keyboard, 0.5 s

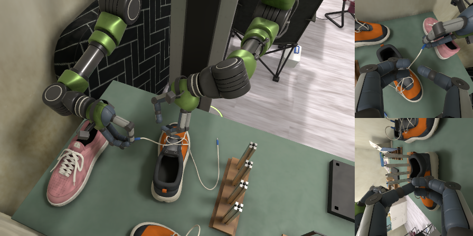R -97 620 328, 74 52 -43, -54 84 8, 0, tips 0 -6 129, 12 5 129, -12 6 130. L -19 581 360, -51 77 -38, -66 -8 74, 12, tips 0 15 129, 12 -14 131, -12 -14 131. Base. Camera 790, 4 83 56, 100 -4 0

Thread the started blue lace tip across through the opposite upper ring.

R> a1 r2 k1 thumb 0 -1 1 index 0 1 2 middle 0 1 1 L> a35 f12 s5 i13 q3 j9
